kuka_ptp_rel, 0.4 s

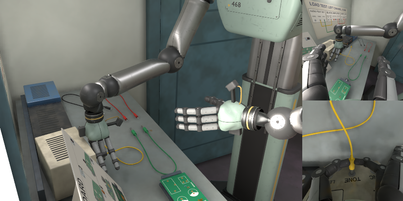R joints 28 -1 6 62 -20 -88 -64, 623 -213 38, 3 7 -100, 18 98 7, 6, tips 0 -14 127, 23 99 132, 0 9 129, -23 107 125. L joints 7 37 -12 107 -63 19 119, 462 66 283, 15 -97 -17, -99 -15 0, 126, tips 0 76 145, 23 -74 147, 0 -74 147, -23 -74 147. Torso joints 829. Base. Camera 1062 538 691, -60 -66 -45, -74 67 0

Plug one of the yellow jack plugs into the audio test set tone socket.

R: PTP_REL {A1 0.43, A2 0.21, A3 -0.34, A4 -0.71, A5 0.00, A6 0.34, A7 0.11}
R: GRIP(0.0)
L: PTP_REL {A1 0.06, A2 -0.02, A3 -0.03, A4 -0.08, A5 -0.02, A6 0.00, A7 -0.01}
